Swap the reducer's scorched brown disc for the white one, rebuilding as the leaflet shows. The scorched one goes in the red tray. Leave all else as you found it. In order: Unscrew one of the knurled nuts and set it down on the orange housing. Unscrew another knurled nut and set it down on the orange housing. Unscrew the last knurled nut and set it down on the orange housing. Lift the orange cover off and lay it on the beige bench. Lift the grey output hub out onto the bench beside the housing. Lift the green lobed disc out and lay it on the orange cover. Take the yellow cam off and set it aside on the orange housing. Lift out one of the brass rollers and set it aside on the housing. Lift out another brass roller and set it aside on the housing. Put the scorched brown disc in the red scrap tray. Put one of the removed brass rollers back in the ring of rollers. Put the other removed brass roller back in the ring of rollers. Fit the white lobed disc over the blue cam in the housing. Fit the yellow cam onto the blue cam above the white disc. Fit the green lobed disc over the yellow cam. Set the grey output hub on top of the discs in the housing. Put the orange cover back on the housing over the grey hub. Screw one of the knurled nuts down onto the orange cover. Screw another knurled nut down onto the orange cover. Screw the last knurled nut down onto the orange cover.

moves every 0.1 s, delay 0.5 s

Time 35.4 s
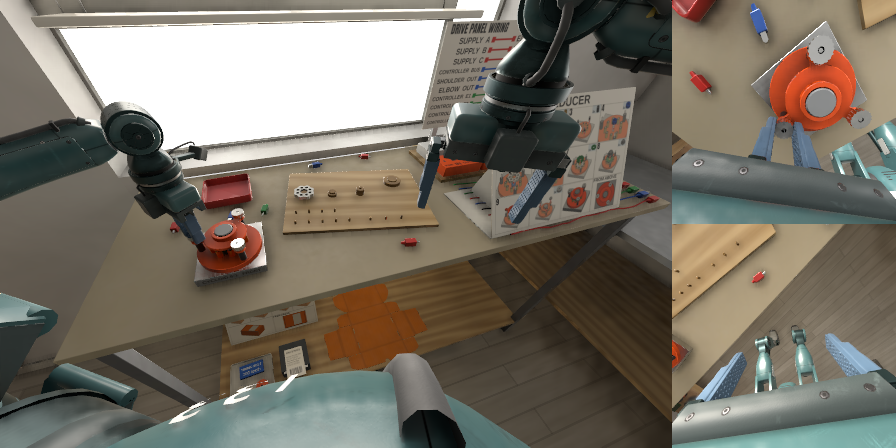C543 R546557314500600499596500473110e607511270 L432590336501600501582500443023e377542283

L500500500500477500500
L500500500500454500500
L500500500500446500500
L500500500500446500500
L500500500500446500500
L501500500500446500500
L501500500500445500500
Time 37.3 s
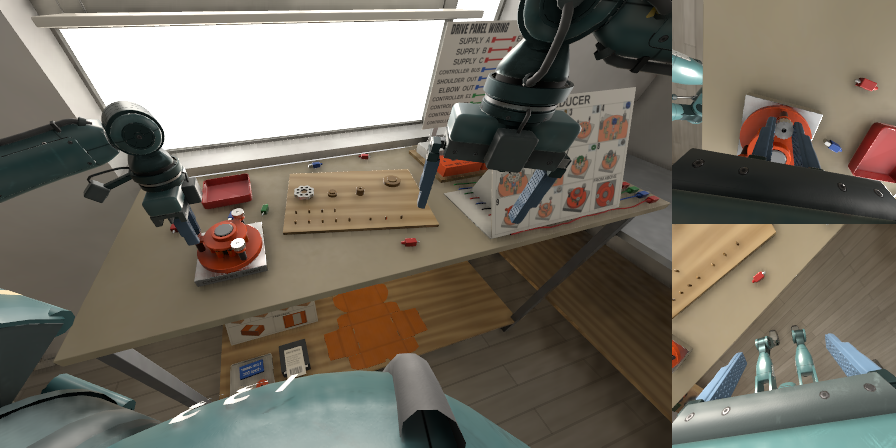C543 R546557314500600499596500473110e607511270 L432589336500600500450500587023e378542283

L501500500500445500500
L500500500500446500500
L500500500500446500500
L500500500500445500500
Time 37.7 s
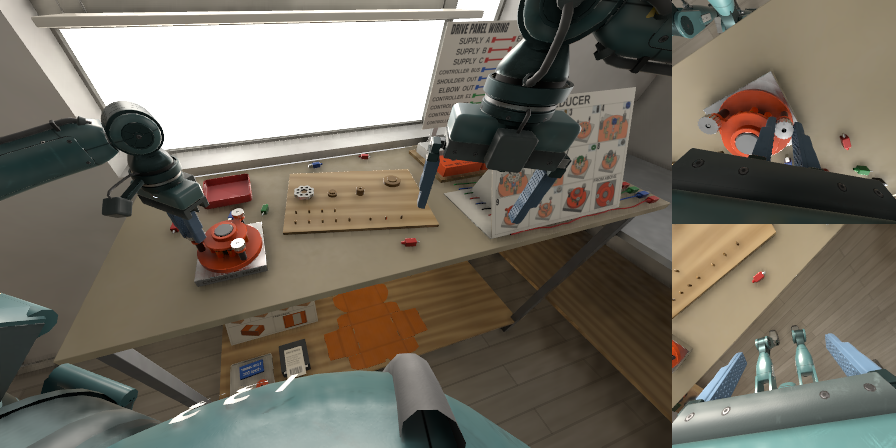C543 R546557314500600499596500473110e607511270 L432589336501600500403501523023e378542283

L500500500500445500500
L500500500500445500500
L500499500501446500500
L500499500501446500500
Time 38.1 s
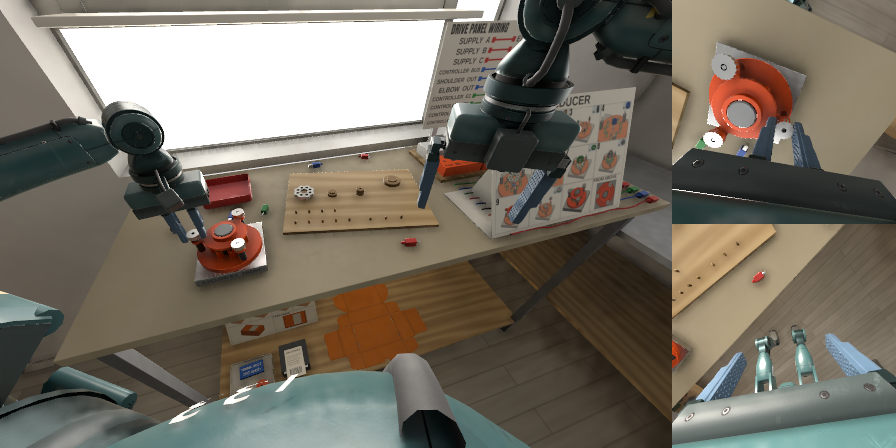C543 R546557314500600499596500473110e607511270 L432589336501600500417501444023e377542283

L500499500500449500500
L500499500500468500500
L500499500500488500500
hold
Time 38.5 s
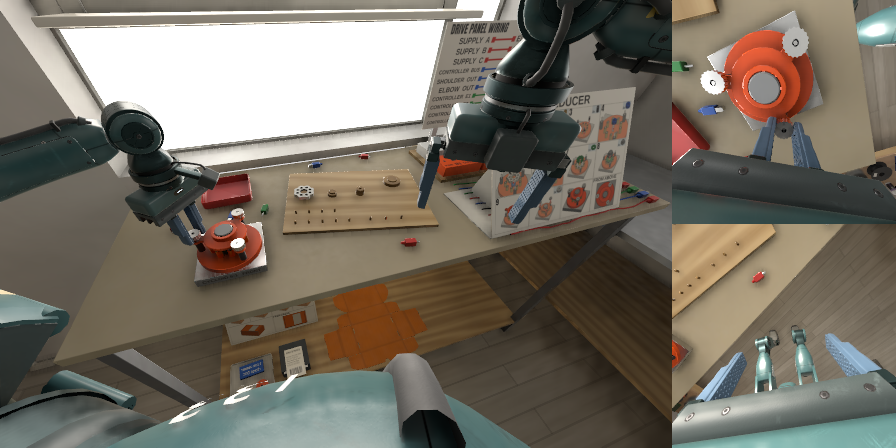C543 R546557314500600499596500473110e607511270 L432589336501600500485500401023e377542283

hold
L500495500
L500490501500501500500
L499487503500505500500e501495503
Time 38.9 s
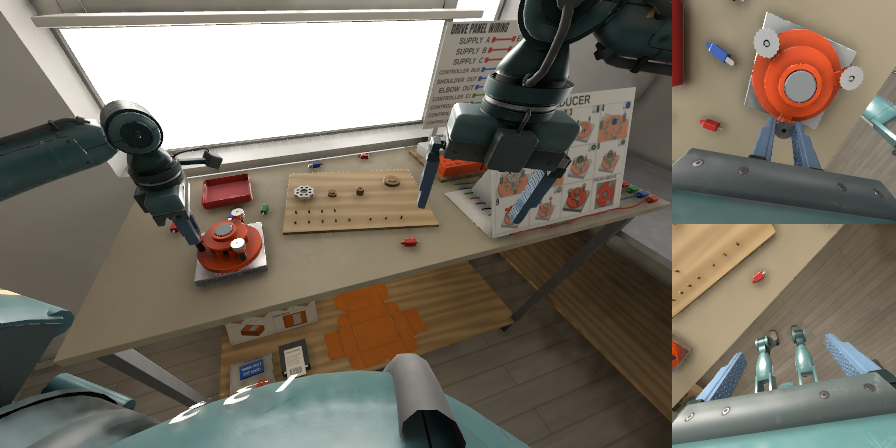C543 R546557314500600499596500473110e607511270 L432589336501600501542500409023e377542283

L498487506500511500500
L497491510500519500500
L495496513500527500500
L493499517500534500500
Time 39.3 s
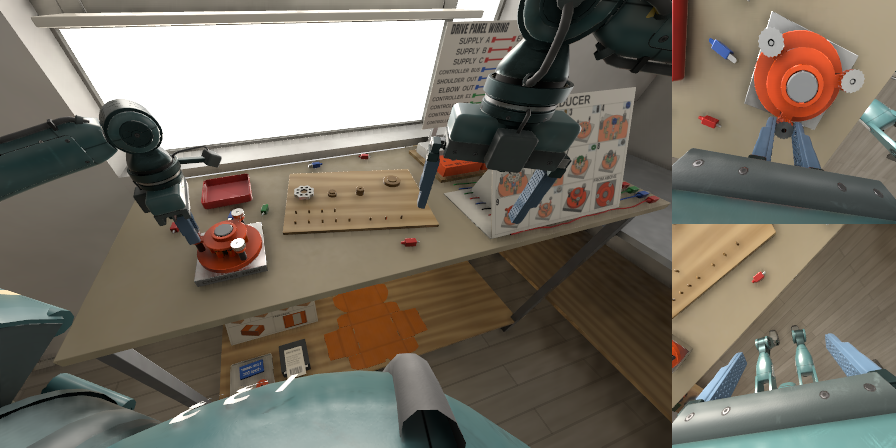C543 R546557314500600499596500473110e607511270 L432587336501600501543500410023e378542283

L493500519500538500500
L494501518500536501500
Re500500499 L495502515500532501500e504498507
L496507511500523500500
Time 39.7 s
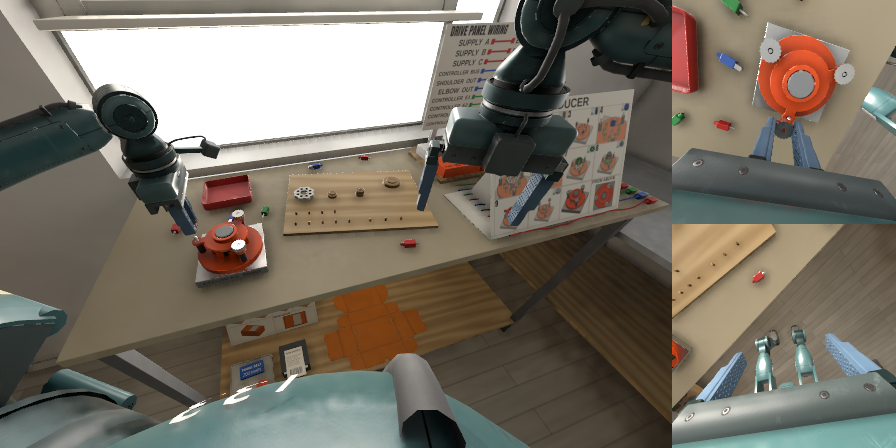C543 R546558314500600499596500473110e608512270 L431584339501600501522500402023e379542285

L497512508501514500500
L498520504500507500500
L500524501
L500526500
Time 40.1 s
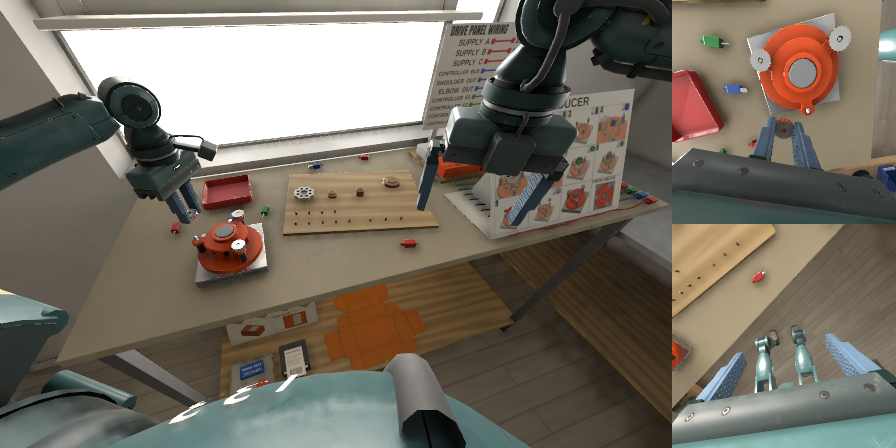C543 R546558314500600499596500473110e607512270 L428584347501600500469500405023e381543289

L500525500501500500500
L500522499
L500517499
L500509500
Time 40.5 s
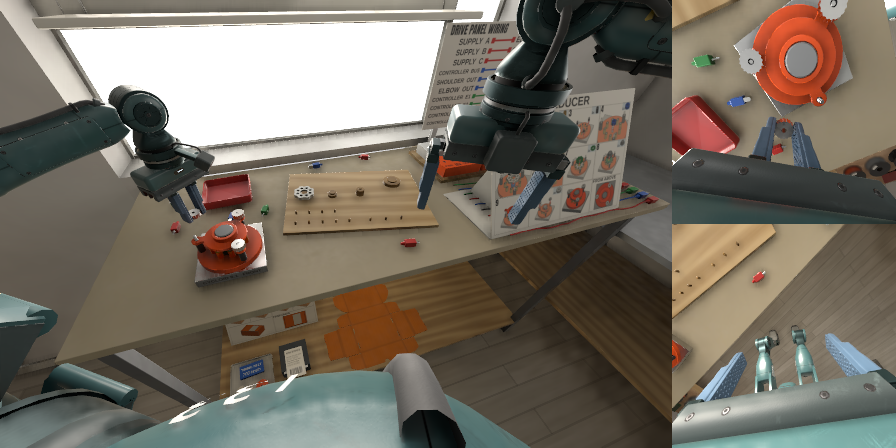C543 R546557314500600499596500473110e607511270 L427590350501600500452501413023e381543289

hold
hold
hold
hold
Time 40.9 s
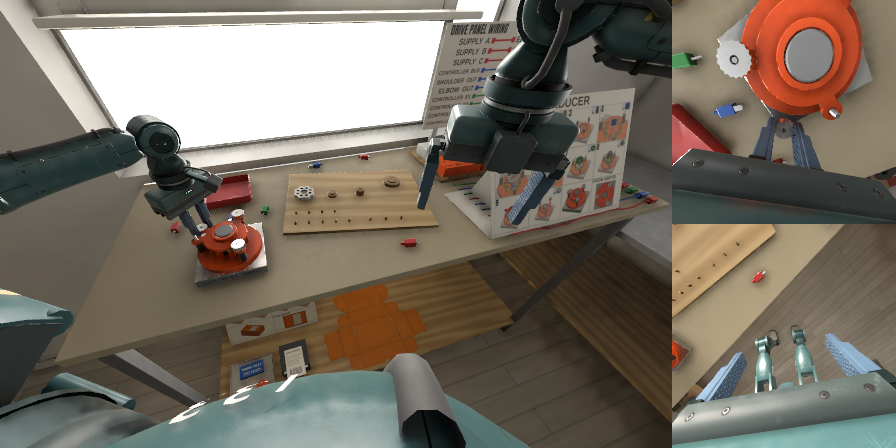C543 R546557314500600499596500473110e607511270 L427601350501600501451501413023e381545289

L500500500500500500511
hold
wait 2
L500493500
L500481500
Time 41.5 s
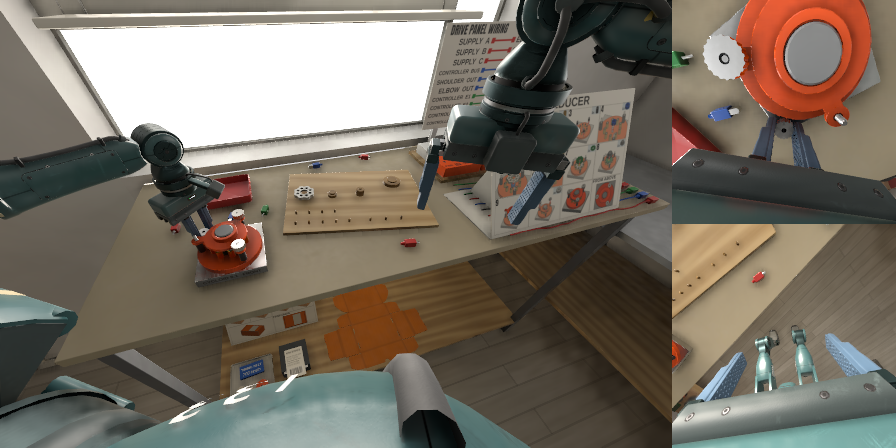C543 R546557314500600499596500473110e607511270 L427602350501600501452501412027e381545289

L500468500
L500459500
L502461501500504500500
L505471501499512500500
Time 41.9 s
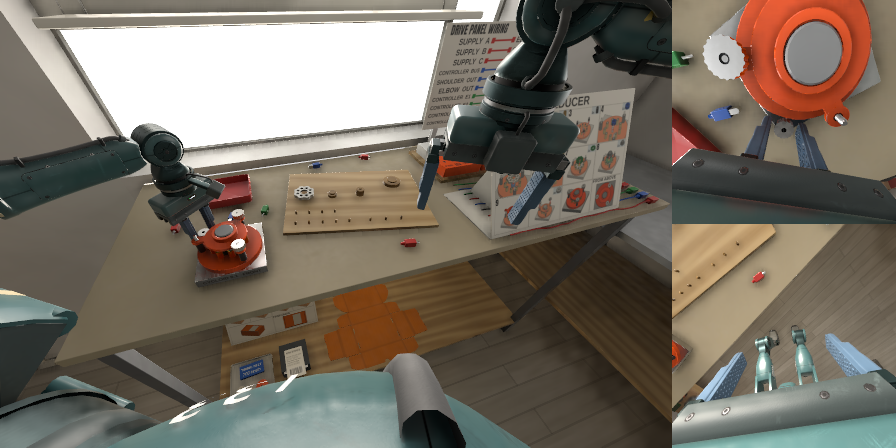C543 R546557314500600499596500473110e607511270 L427601350501600501452501413034e381545289

L507482501499525500500
L506491501499538500500
Re500500499 L505497501499545500500e503497505
L506499501500547500500
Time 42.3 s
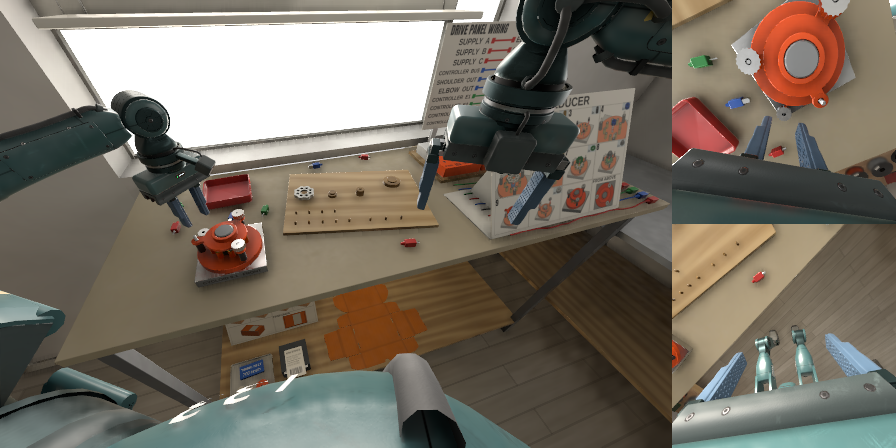C543 R546557314500600499596500473110e607511270 L428585350501600501450502414034e381543290

L506498502500547500500
L507499501499547500500
L507500501499548500500
L508500501500548500500
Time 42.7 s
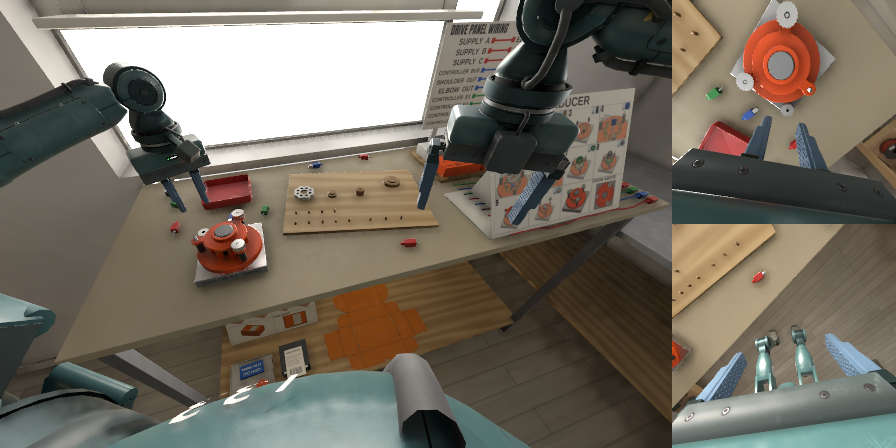C543 R546557314500600499596500473110e607511270 L430580350501600499414501450034e383541293

L507500502500547500500
L508500502500548500500e504498506
L508501501499548500500e504498506
L508500501500547500500e504499505
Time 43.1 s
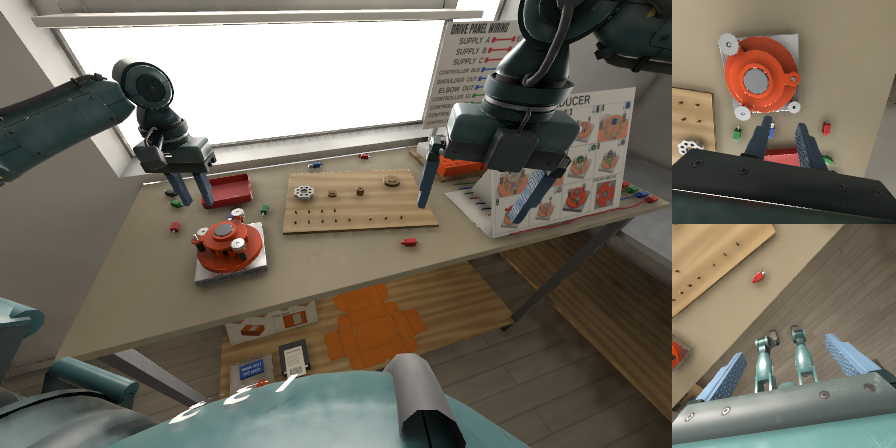C543 R546557314500600499596500473110e607511270 L433579350501600499402501519034e385542295

L507500502500547500500e504500505
L507500502500548500500e504500505
L507500502500548500500e504500505
L508500501500548500500e504501504
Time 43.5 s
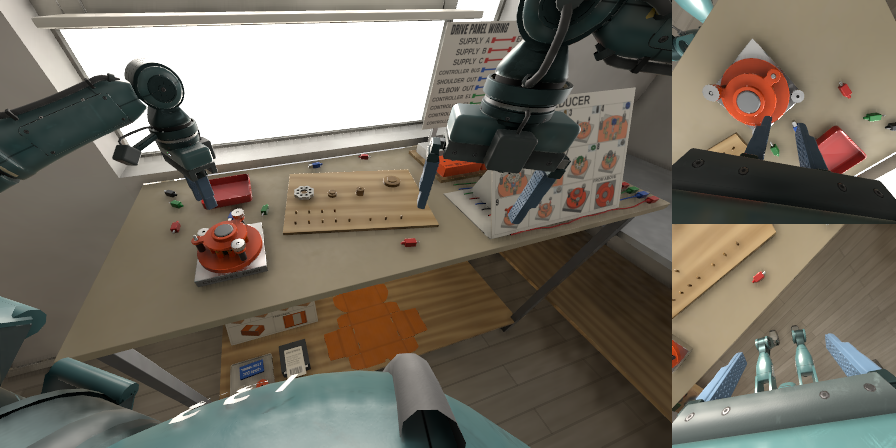C543 R546557314500600499596500473110e607511270 L437579351500600499439501579034e387541297

L508500501500547500500e504500505
L508500502500548500500e504499505
L508500502500548500500
L508500501500547500500
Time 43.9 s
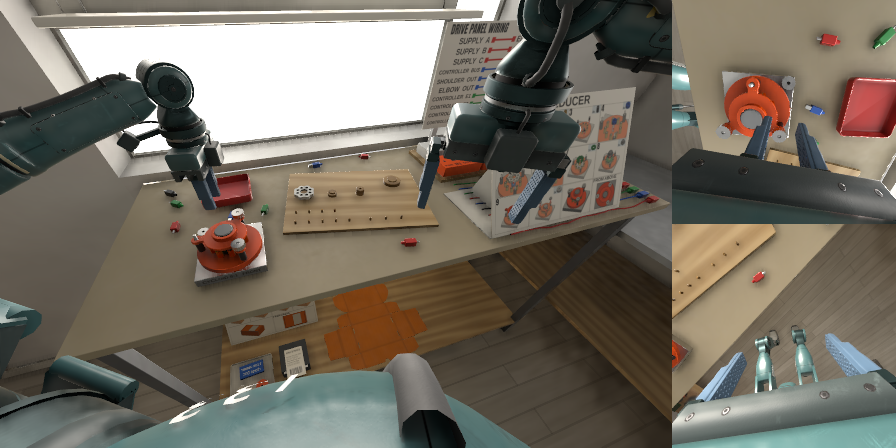C543 R546557314500600499596500473110e607511270 L440579352499600500506500600034e388541299

L507501501499547499500
L506501501499547499500
L506502501500548500500
L506503501500548500500
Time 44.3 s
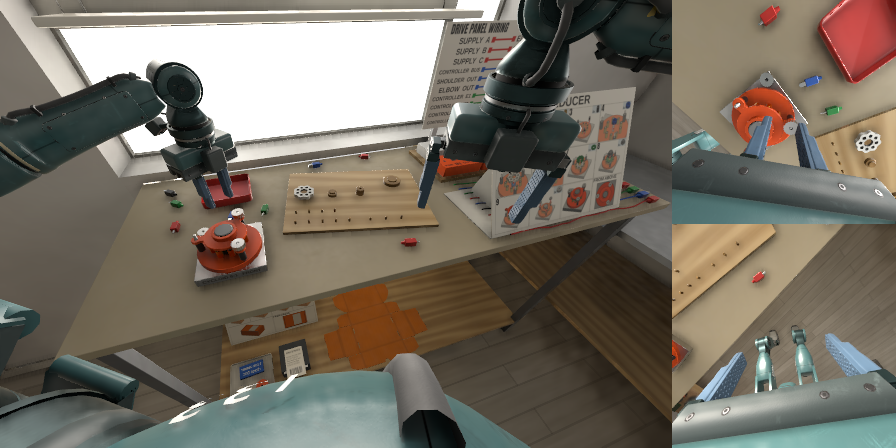C543 R546557314500600499596500473110e607511270 L443579352499600501570500571034e390541301

L506507501500539499500
L506513501500523499500e501502501
L505514501500510500500e501501501
L502508501
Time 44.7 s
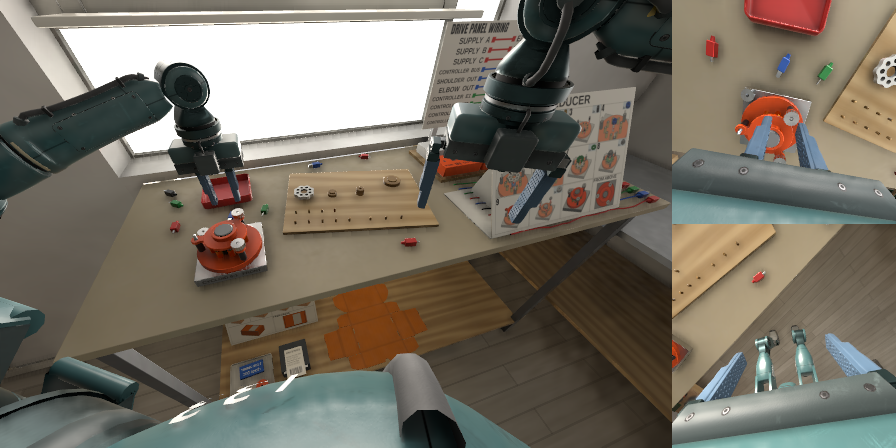C543 R546557314500600499596500473110e607511270 L446580353500600501600500508034e391542303

hold
L500501500500500500500
hold
L500500500
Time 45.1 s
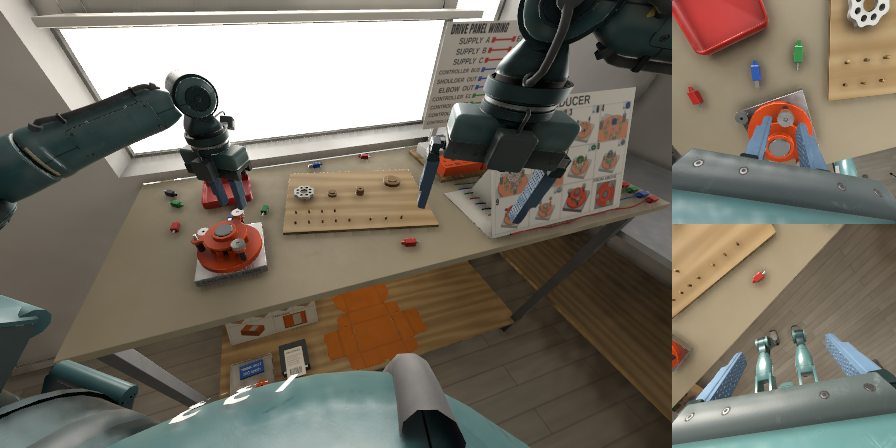C543 R546557314500600499596500473110e607511270 L449584353501600501595499469034e392543303

hold
hold
L500504500
L501508499
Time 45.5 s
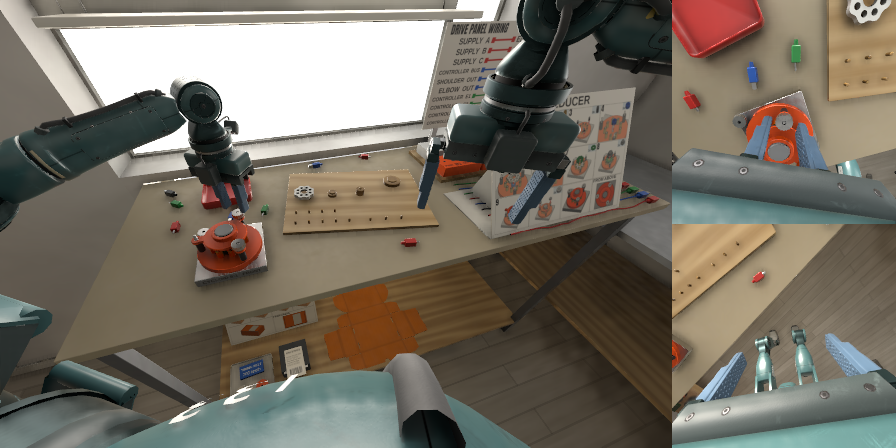C543 R546557314500600499596500473110e607511270 L449585353501600501595499468034e392544303

L501512499
L500513500
L500509500
L500503500
hold
L500500500500500500479
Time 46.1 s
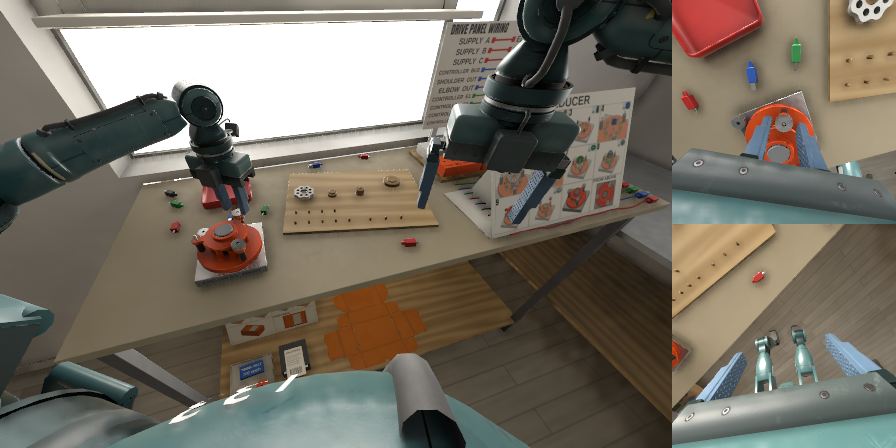C543 R546557314500600499596500473110e607511270 L449587353501600501595499468034e392545303

hold
hold
hold
hold
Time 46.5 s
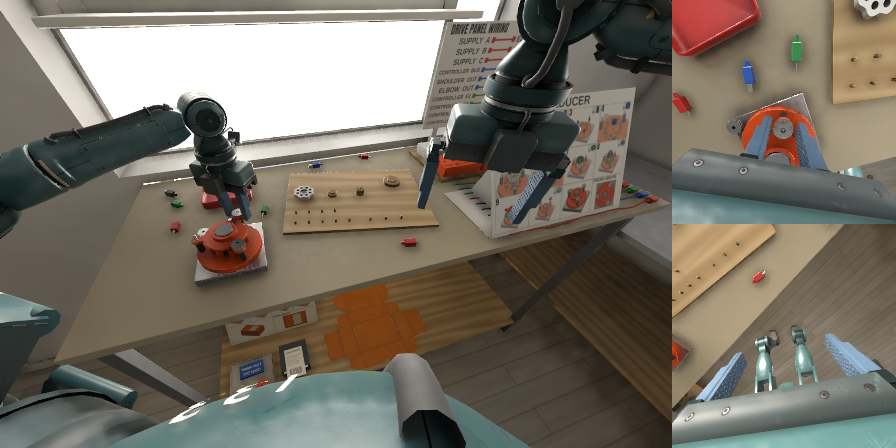C543 R546557314500600499596500473110e607511270 L449590353501600501595499468034e392545303

hold
L500500500500479500500
L500500500500457500500
L501500500500449500500
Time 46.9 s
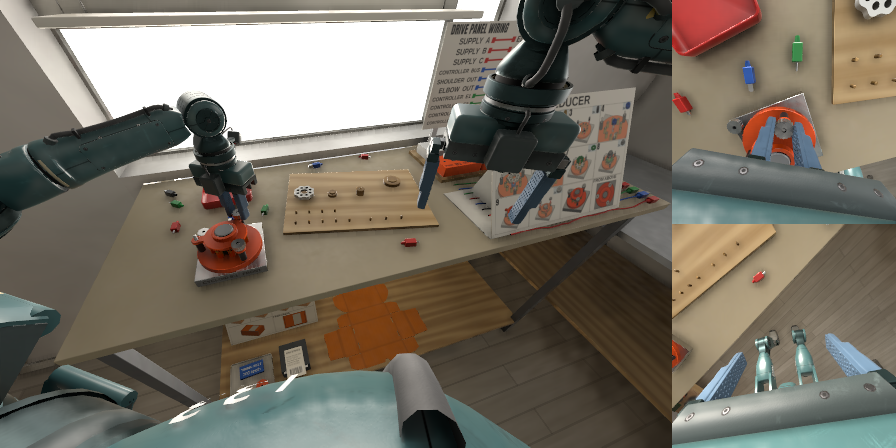C543 R546557314500600499596500473110e607511270 L449590353501600501595499469024e392545303

L501500500500449500500e500499500
Re500503501 L501500500500449499500
L501500500501449499506e499499499
L501500500500448500500
L501500500500448499500
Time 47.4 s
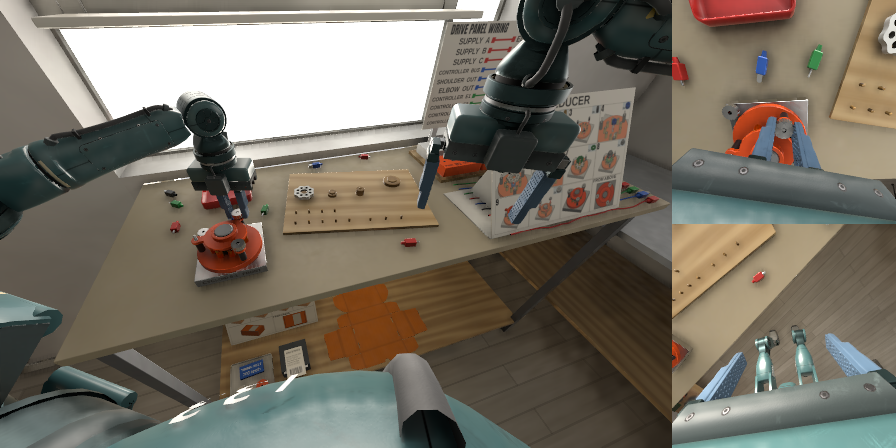C543 R546557314500600499596500473110e607511270 L449590353501600501598499518023e392546303

L501500500500449499500
L501500500500448499500e500499500
L501500500500448499500
L501499500500449499500
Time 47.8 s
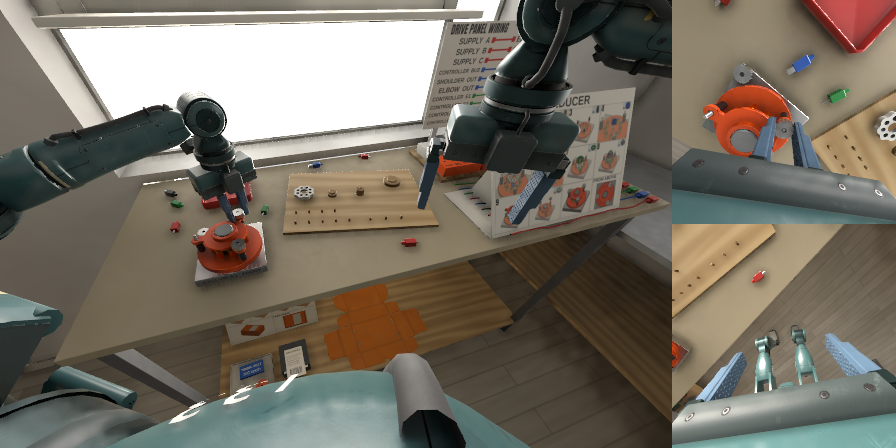C543 R546557314500600499596500473110e608512270 L449591353500600501557499582023e392546303

L501500500500449499500
L501500500500448500500
L501500500500449500500e499496500
L501500500501449499500
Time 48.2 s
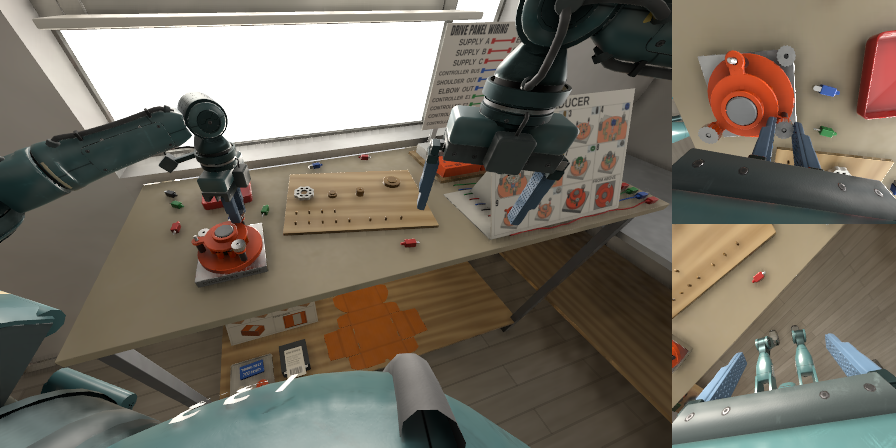C543 R546557314500600499596500473110e608512270 L449591353501600501484499599023e392546303

L501500500501448499500
L501500500500448499500
L501500500500449499500
L501500500500449499500
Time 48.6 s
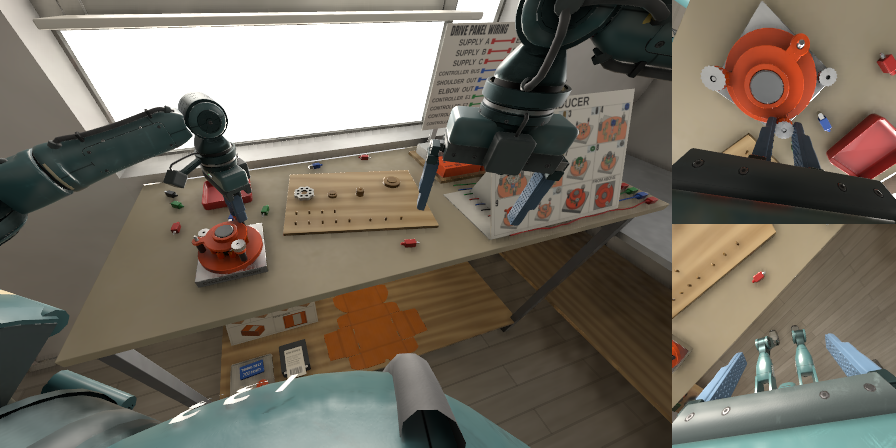C543 R546557314500600499596500473110e608512270 L449590353500600500419500559023e392545303

L501499500500449499500
L501499500500449499500
L501499500500448499500e499499499
L501500500500448499500
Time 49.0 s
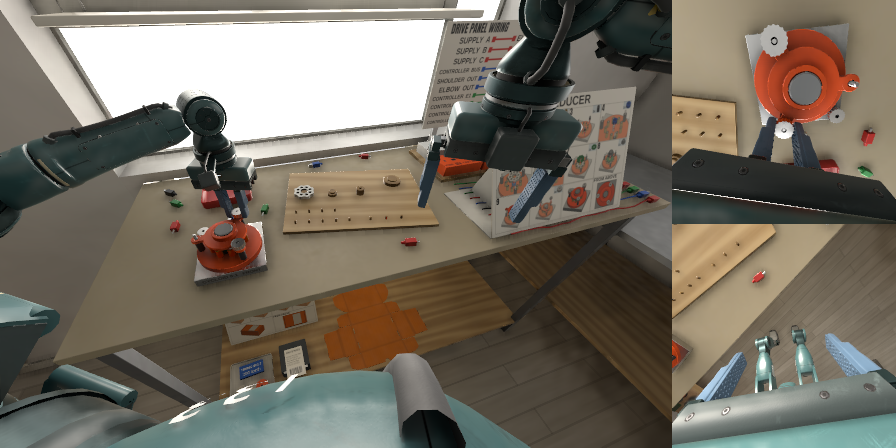C543 R546556314500600499596500473110e607511270 L449590353501600501401501486023e392545303

L500500500501448499500
L500499500501448499500
L500499500500449499500e500498500
L501499500500453499510
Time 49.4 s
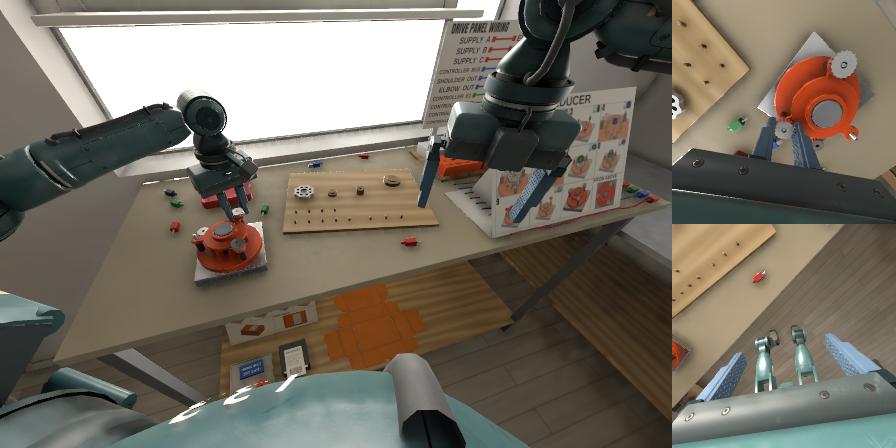C543 R546557314500600499596500473110e607511270 L449590353500600500439501421023e392546303

L501500500500471500509
L500500500500494500500
L499500500500521500500
L499500500500541500500
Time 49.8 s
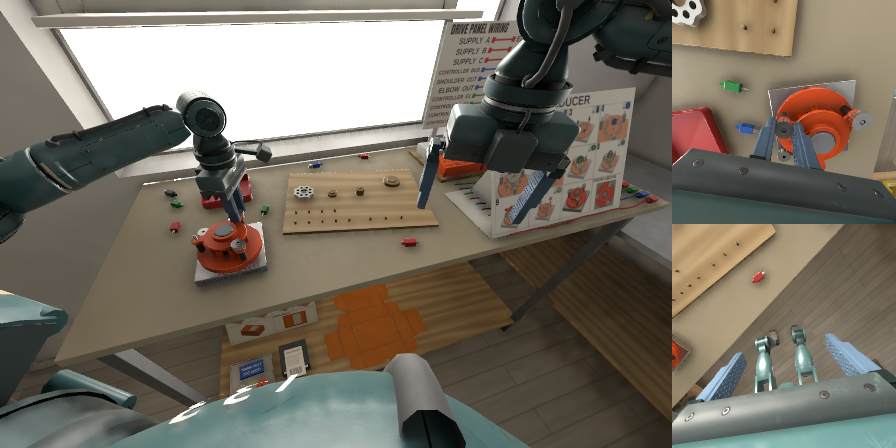C543 R546557314500600499596500473110e607512270 L449590353501600501512501401023e392546303

L500500500500550500500
L500500500500551500500
L500500500500551501500e499496500
L500500500500552501500
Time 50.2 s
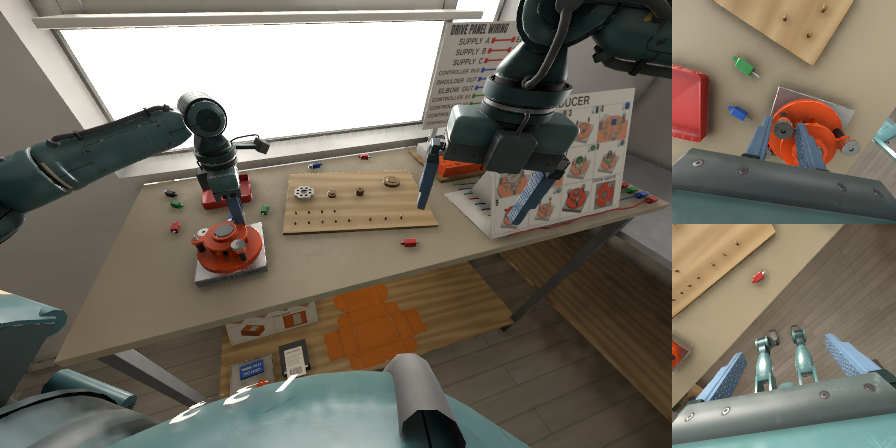C543 R546557314500600499596500473110e607512270 L449590353501600501523501403032e392547303

L500499500500552500500
L500500500500551500500
L500501500500551500500
L500500500500552501500
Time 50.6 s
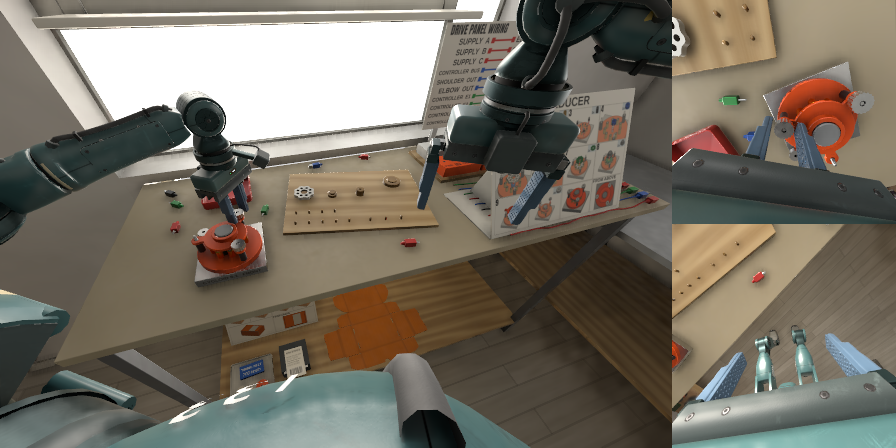C543 R546557314500600499596500473110e607511270 L449590353501600501450501413032e392546303

L500500500500552501500
L500500500500551500500e500497500
L500500500500551500500
L500500500500551500500
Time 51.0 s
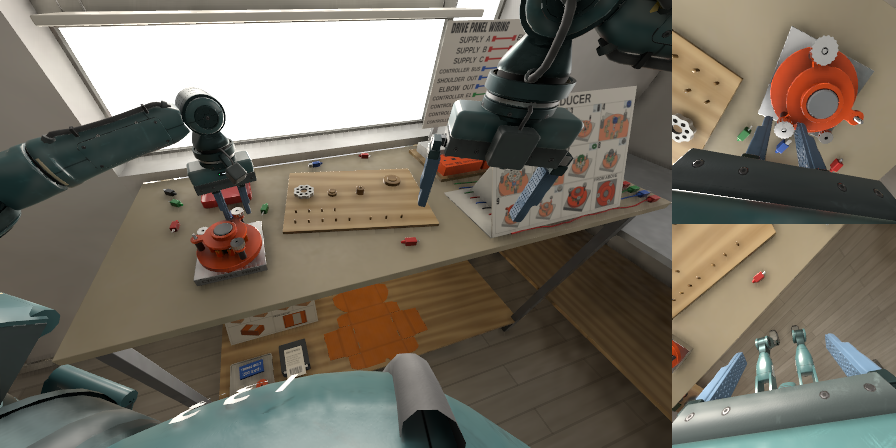C543 R546556314500600499596500473110e607511270 L449589353501600501404501473032e392545303

L500500500500552501500
L500500501500552501500
L500500500500551500500
L500500500500551500500e499498499
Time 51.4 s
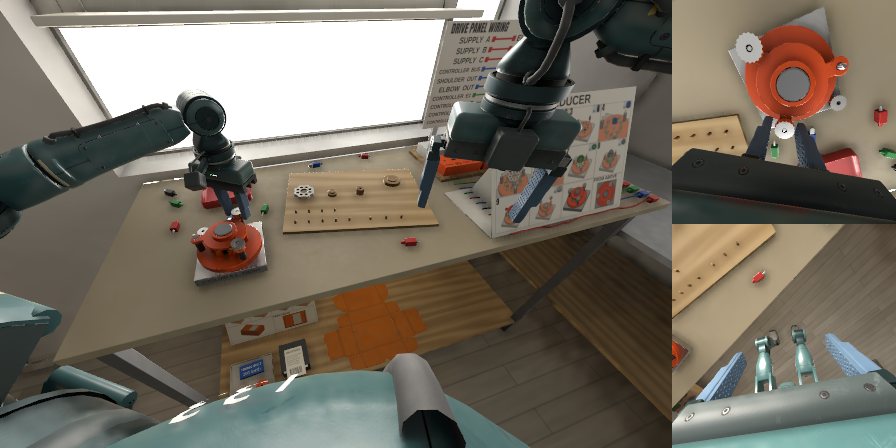C543 R546557314500600499596500473110e607511270 L449590353501600501412501548032e392545303

L500500500500551500500
L500500500500551501500
L500500500500552501500
L500500500500552500500
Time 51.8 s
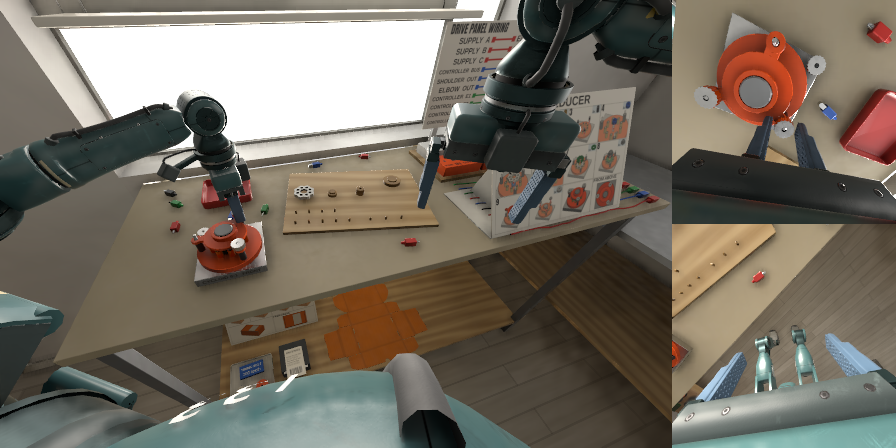C543 R546557314500600499596500473110e607512270 L449590353501600501471499596032e392546303

L500500500500551500500e498496499
L500500500500551500500
L500499500500552500500
L500500500500552500500
